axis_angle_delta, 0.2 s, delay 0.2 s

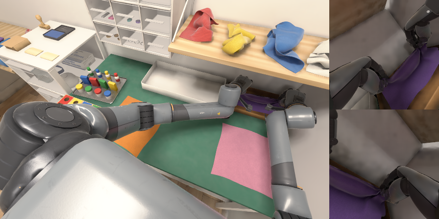R 750 -225 77, 50 -2 -87, 87 -4 50, 0, tips 16 46 121, 25 58 124, 6 58 124, -13 53 121. L 717 -44 76, 48 -10 -87, -86 16 -48, 0, tips 17 -46 120, 24 -58 124, 6 -56 124, -13 -53 121. Base. Camera 111 37 611, 48 29 -83, 52 -85 0

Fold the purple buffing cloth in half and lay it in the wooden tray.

right position: 2.2 0.3 -2.0; rotation: 0.61 0.79 0.09 0.5; thumb: 0.5 2.6 -1.4; index: -0.2 -2.0 -0.9; middle: 0.0 -1.0 -0.5; ring: 0.0 0.0 0.0
left position: 2.2 0.4 -2.0; rotation: -0.52 0.85 -0.09 0.5; thumb: 0.5 -2.5 -1.4; index: -0.2 2.0 -0.9; middle: 0.0 0.8 -0.4; ring: 0.0 0.0 0.0
base: 0.0 0.0 0.0
